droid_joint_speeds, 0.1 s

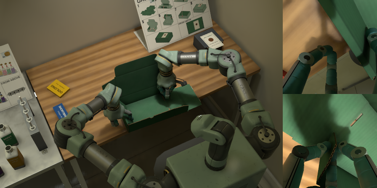R joints 94 19 -106 74 -108 97 107, 566 -116 845, -9 -2 -100, -11 99 -1, 0, tips 0 -5 145, 5 7 146, -4 7 145. L joints 100 33 -113 97 -110 82 -60, 530 171 842, 6 -2 -100, -16 -99 1, 41, tips 0 74 148, 6 1 148, -5 1 148. Torso joints 298. Base. Camera -363 394 2262, 56 -22 -80, -42 -90 -4

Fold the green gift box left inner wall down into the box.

[0.00, 0.00, 0.00, 0.00, 0.00, 0.00, 0.00, 0.70, 0.000, 0.000, 0.000, 0.000, 0.000, 0.000, 0.000, 0.000, 0.000, -0.02, -0.08, 0.01, -0.08, 0.05, 0.03, -0.04, 0.74, 0.000, -0.021, -0.004, 0.000, 0.000, 0.000, 0.000, 0.000, 0.000, 0.000, 0.000, 0.000, 0.00]
